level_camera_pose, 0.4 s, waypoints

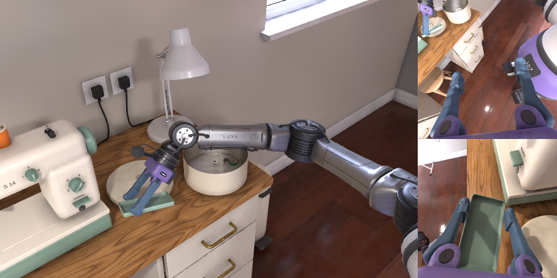R -195 705 698, -59 63 -50, -39 32 87, 69. L 55 540 275, 22 63 75, 98 -14 -16, 100. Camera 1566, -1 59 81, 100 1 0
R451676425441563450461532587069 L514635319522563575598486484100

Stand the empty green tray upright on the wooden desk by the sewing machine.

R433687405446571455439504579061
